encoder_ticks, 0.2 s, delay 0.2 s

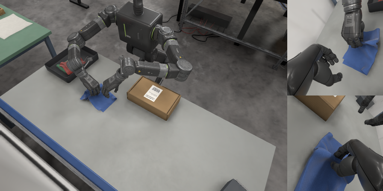R joints 79 18 -65 74 92 -74 -41, 539 14 887, 0 0 -100, 1 100 0, 0, tips 16 44 122, 19 59 126, 4 58 125, -13 53 121, -28 54 110. L joints 97 49 -78 100 87 -67 12, 539 161 992, -1 0 -100, -76 65 0, 30, tips 15 -24 124, 21 -69 125, 4 -70 126, -12 -70 121, -27 -72 109. Torso joints 232. Base. Camera 1019 671 1883, -51 -31 -80, -55 83 3
2941,2250,1305,2885,3092,1205,1587,0,16,44,122,19,59,126,4,58,125,-13,53,121,-28,54,110,3157,2604,1163,3183,3032,1287,2181,30,15,-24,124,21,-69,125,4,-70,126,-12,-70,121,-27,-72,109,232,0,0,2048

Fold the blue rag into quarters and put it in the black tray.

2957,2247,1313,2886,3099,1190,1597,0,19,68,110,20,40,118,4,50,121,-13,52,121,-28,55,110,3157,2604,1163,3183,3032,1287,2181,30,15,-24,124,21,-69,126,4,-70,126,-12,-69,121,-28,-72,109,232,0,0,2048
